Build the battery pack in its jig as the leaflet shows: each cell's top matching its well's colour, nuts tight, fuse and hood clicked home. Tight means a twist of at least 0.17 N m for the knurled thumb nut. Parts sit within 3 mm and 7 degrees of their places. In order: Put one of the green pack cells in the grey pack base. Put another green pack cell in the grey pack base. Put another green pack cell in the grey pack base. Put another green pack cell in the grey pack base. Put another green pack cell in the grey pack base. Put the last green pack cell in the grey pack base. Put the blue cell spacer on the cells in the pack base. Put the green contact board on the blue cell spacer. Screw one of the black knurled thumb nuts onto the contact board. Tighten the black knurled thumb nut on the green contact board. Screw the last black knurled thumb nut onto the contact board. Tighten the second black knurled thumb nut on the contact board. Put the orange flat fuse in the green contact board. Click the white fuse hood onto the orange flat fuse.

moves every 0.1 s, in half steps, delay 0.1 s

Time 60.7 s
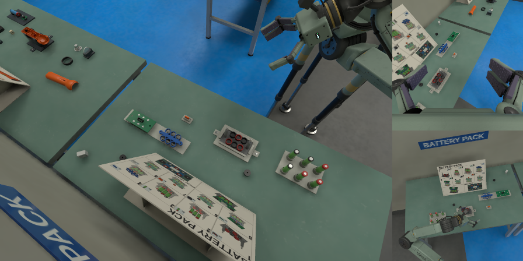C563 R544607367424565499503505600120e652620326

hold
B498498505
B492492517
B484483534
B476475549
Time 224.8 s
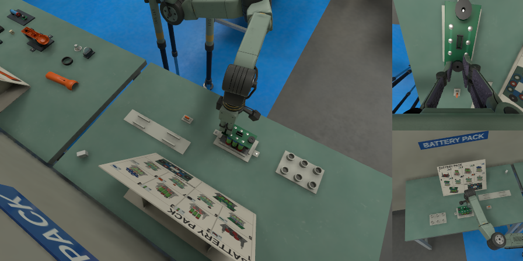C563 R522664338500600500445500417022e546610425

R502500501500626500500
R502500501500624500500
R502500501500624500500
R500502500500626500500
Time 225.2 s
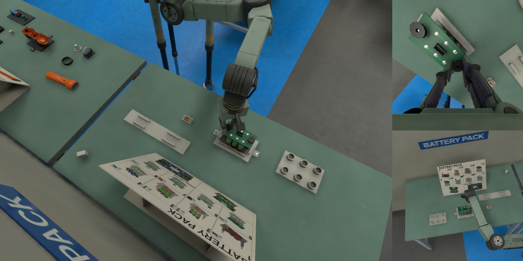C563 R522664338500600500401500489022e547615424

R501502498501626498500
R501500498501624498500
R501500498500616500500
R500500500500592500500
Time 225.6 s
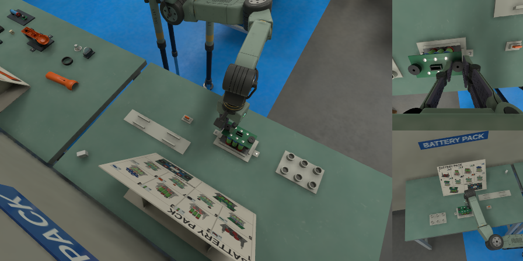C563 R522664338500600500428500569022e547618423

R500500500500564500500
R500500500500548500500
R500500500500542500500
R500500500500542500500
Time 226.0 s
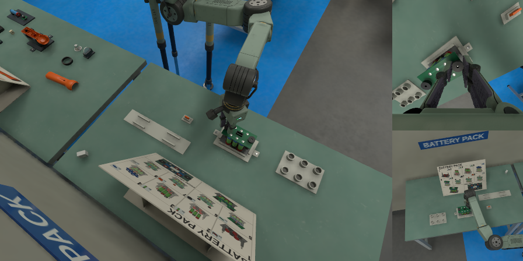C563 R522664338500600500464500593022e548620423

R500500500500542500500
R500500500501544498500
R500500500501542498500
R500500500500542500500e499490502
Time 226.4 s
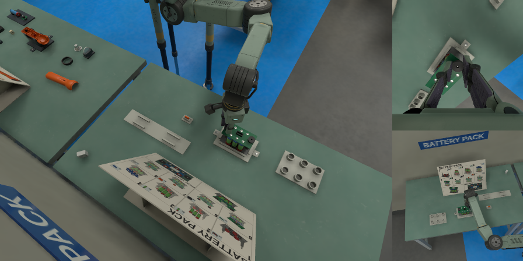C563 R522664338500600500492500600022e548621423

R500500500500542500500
R500500500500542500500
R500500500500542500500
R500500500500544500500
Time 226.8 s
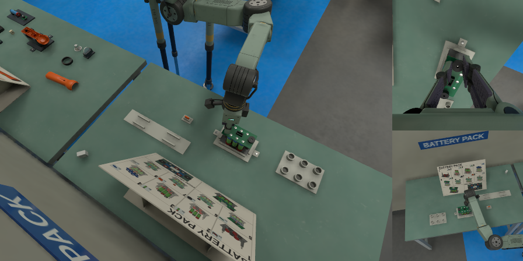C563 R522664338500600500521500598022e548620423

R500500500500542500500
R500500500500544500500
R500500500500544500500
R500500500500542500500
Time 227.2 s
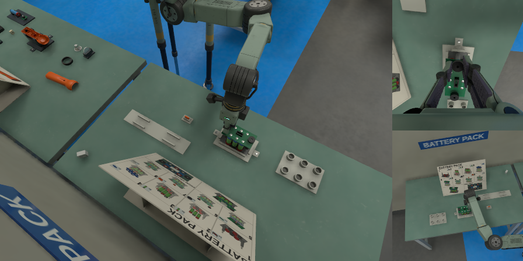C563 R522664338499600500549500587022e548621423

R500500500500490500500
hold
hold
hold
